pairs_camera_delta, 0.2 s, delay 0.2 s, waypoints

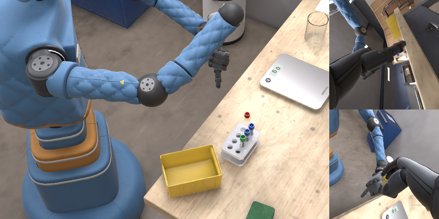R 162 -216 1717, 7 62 78, -16 -76 63, 35, tips 17 21 123, 26 72 124, 6 72 125, -13 40 66. L 231 -137 1788, 78 44 -45, 61 -37 70, 0, tips 104 -55 75, 25 -45 55, 6 -43 51, -14 -43 54. Camera 1409, -7 -62 -78

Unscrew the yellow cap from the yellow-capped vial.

R: position x=+4 y=-11 z=+9 rotation rx=+3.3 ry=+25.3 rz=+31.8 grip=+3 thumb thumb_x=+0 thumb_y=-1 thumb_z=+0 index index_x=+0 index_y=+1 index_z=+0 middle middle_x=+0 middle_y=+1 middle_z=+0 ring ring_x=+0 ring_y=+0 ring_z=+0 | L: position x=+6 y=-13 z=+7 rotation rx=+11.9 ry=-2.0 rz=-13.0 thumb thumb_x=+0 thumb_y=+0 thumb_z=+0 index index_x=+0 index_y=+0 index_z=-1 middle middle_x=+0 middle_y=-2 middle_z=-1 ring ring_x=+0 ring_y=-1 ring_z=-1
